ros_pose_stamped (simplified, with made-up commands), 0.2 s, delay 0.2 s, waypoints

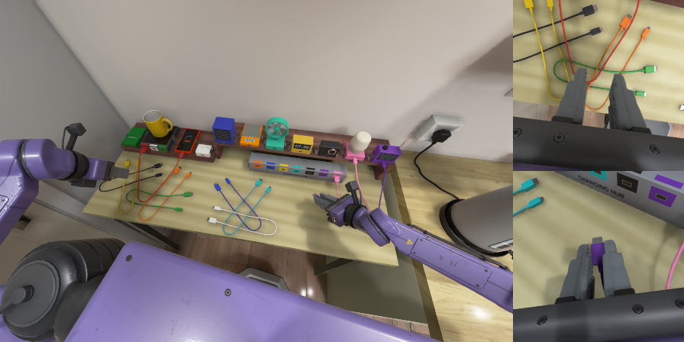R 446 -117 66, 51 57 -64, 74 -67 0, 16. L 297 495 197, 43 5 -90, 12 -99 0, 28. Base. Head 16 57. Camera 117 19 679, 52 15 -84, 28 -96 0
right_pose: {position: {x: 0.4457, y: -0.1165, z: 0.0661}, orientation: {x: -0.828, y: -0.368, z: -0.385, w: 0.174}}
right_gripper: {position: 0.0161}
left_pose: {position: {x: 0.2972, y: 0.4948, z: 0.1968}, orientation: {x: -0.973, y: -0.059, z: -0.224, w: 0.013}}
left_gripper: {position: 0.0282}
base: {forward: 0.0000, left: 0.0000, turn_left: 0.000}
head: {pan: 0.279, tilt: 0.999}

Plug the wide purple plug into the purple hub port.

right_pose: {position: {x: 0.4627, y: -0.1208, z: 0.0719}, orientation: {x: -0.862, y: -0.276, z: -0.405, w: 0.130}}
right_gripper: {position: 0.0011}
left_pose: {position: {x: 0.2972, y: 0.4949, z: 0.1968}, orientation: {x: -0.972, y: -0.059, z: -0.226, w: 0.014}}
base: {forward: 0.0003, left: 0.0000, turn_left: 0.001}
